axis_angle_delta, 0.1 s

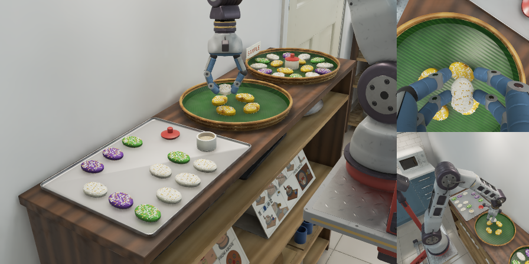R 728 -75 80, -9 15 -98, 84 54 1, 30, tips 18 -23 147, 18 23 146, -18 23 146, -18 -23 146. Camera 139 914 544, 50 -73 -46, -83 -56 -3

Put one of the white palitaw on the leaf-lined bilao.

position: -0.2 -4.7 0.0; rotation: -0.03 0.00 -1.00 9.5; gripper: 3.0; thumb: 0.0 0.0 0.0; index: 0.0 0.0 0.0; middle: 0.0 -0.2 0.0; ring: 0.0 0.2 0.0
